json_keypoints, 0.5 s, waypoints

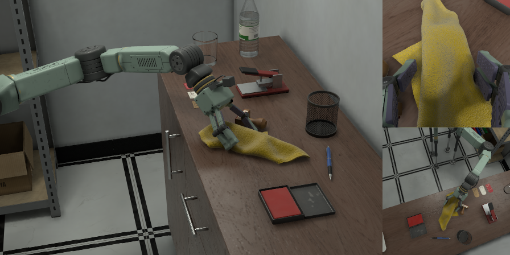R 895 -269 846, 43 -64 -64, -77 -63 11, 85. Camera 514 -1591 1726, 16 83 -53, 98 -21 -4
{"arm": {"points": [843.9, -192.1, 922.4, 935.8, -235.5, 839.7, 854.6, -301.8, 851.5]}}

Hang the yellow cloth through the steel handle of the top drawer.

{"arm": {"points": [847.0, -185.1, 924.8, 927.3, -238.4, 841.4, 861.9, -291.8, 856.6]}}
